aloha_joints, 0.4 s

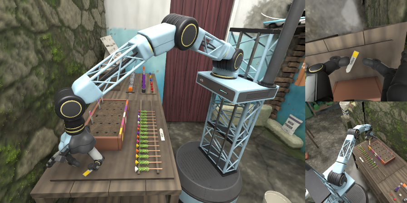R joints -22 68 -9 54 10 59 44, 905 278 51, -1 0 -100, 86 -51 -1, 32, tips 0 -29 158, 30 125 157, 0 26 160, -30 124 157. Torso joints 550. Camera 812 753 553, -31 -84 -44, -94 33 4
[-0.387, 1.191, -0.163, 0.947, 0.181, 1.024, 0.762, 0.21, 0.000, -0.029, 0.158, 0.030, 0.125, 0.157, 0.000, 0.026, 0.160, -0.030, 0.124, 0.157, 0.550]

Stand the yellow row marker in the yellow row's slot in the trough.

[-0.415, 1.198, -0.224, 0.955, 0.248, 1.012, 1.058, 0.21, 0.000, -0.029, 0.158, 0.030, 0.125, 0.157, 0.000, 0.026, 0.160, -0.030, 0.125, 0.157, 0.550]
